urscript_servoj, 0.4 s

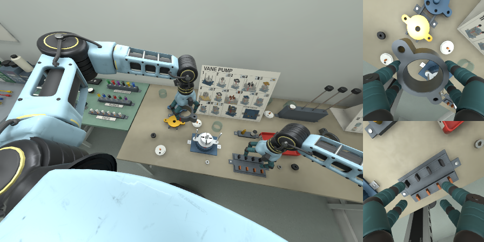R joints 79 61 -105 115 -106 70 -12, 402 -235 880, 0 0 -100, -34 -94 -1, 61, tips 18 -38 131, 19 39 131, -19 39 131, -19 -39 131. L joints 99 41 -107 107 -87 78 23, 453 141 990, 0 1 -100, 75 -66 0, 70, tips 19 42 130, 19 -44 131, -19 -44 131, -19 43 131. Torso joints 760. Base. Head 21 57. Camera 121 26 1447, 51 20 -84, 37 -93 0
servoj([1.3749, 1.0608, -1.8259, 2.0090, -1.8553, 1.2244, -0.2097]) # right
rq_move(115) # right
set_thumb([0.018, -0.038, 0.131]) # right
set_index([0.019, 0.039, 0.131]) # right
set_middle([-0.019, 0.039, 0.131]) # right
set_ring([-0.019, -0.039, 0.131]) # right
servoj([1.7341, 0.7107, -1.8709, 1.8589, -1.5145, 1.3572, 0.4087]) # left
rq_move(94) # left
set_thumb([0.019, 0.042, 0.130]) # left
set_index([0.019, -0.044, 0.131]) # left
set_middle([-0.019, -0.044, 0.131]) # left
set_ring([-0.019, 0.043, 0.131]) # left
set_torso([0.760])
set_base([0.000, 0.000, 0.0000])
set_head([0.3745, 0.9909])

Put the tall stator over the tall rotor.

servoj([1.3769, 1.0620, -1.8291, 2.0109, -1.8552, 1.2230, -0.2086]) # right
rq_move(116) # right
set_thumb([0.018, -0.039, 0.130]) # right
set_middle([-0.019, 0.040, 0.131]) # right
set_ring([-0.019, -0.038, 0.131]) # right
servoj([1.7007, 0.3848, -1.8185, 1.7765, -1.4980, 1.3568, 0.9817]) # left
rq_move(127) # left
set_thumb([0.019, 0.004, 0.120]) # left
set_index([0.019, 0.013, 0.109]) # left
set_middle([-0.019, 0.014, 0.109]) # left
set_ring([-0.019, -0.015, 0.108]) # left
set_base([0.000, 0.000, 0.0001])
